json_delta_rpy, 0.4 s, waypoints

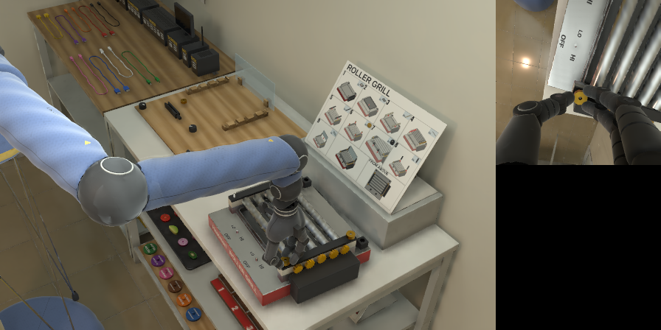R 558 -803 1018, 4 0 -100, 100 7 4, 12, tips 0 -18 175, 15 17 177, -15 17 177. Base. Camera -151 -1535 2160, 48 61 -63, 78 -62 0

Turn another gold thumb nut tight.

{"arm": {"position": {"x": 1.1, "y": 2.7, "z": 0.0}, "rotation": {"roll": 0.1, "pitch": 0.4, "yaw": -42.9}, "grip": 0.00, "thumb": {"thumb_x": 0.0, "thumb_y": 12.0, "thumb_z": -5.0}, "index": {"index_x": 0.0, "index_y": -10.2, "index_z": -4.0}, "middle": {"middle_x": 0.0, "middle_y": -9.2, "middle_z": -3.1}}}
